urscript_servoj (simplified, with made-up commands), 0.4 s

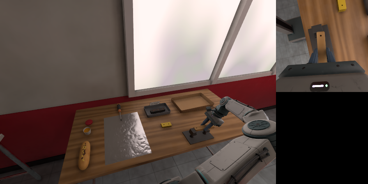R joints 87 67 52 69 -31 78 61, 386 -478 92, 6 38 -92, 98 -18 -1, 27. Torso joints 599. Base. Camera 8 124 768, 78 -24 -57, -29 -96 0
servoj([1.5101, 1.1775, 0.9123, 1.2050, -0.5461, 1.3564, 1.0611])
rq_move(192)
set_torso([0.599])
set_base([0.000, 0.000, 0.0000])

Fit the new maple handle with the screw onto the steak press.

servoj([1.5172, 1.1832, 0.9051, 1.2063, -0.5441, 1.3441, 1.0656])
rq_move(255)
set_base([0.000, 0.000, 0.0002])
